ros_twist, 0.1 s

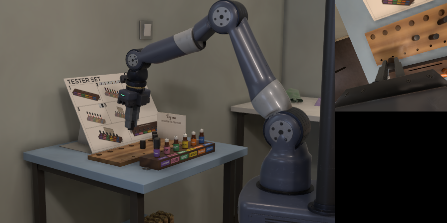R 588 -90 927, 16 -5 -99, -32 -95 -1, 20. Base. Camera -87 1387 1240, 34 -93 -16, -94 -35 0

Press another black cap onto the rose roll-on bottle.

twist: {linear: {x: -0.213, y: -0.010, z: 0.072}, angular: {x: 0.00, y: 0.00, z: 0.00}}
gripper: {position: 0.000}
cmd_vel: {linear: {x: 0.000, y: 0.000}, angular: {z: 0.00}}
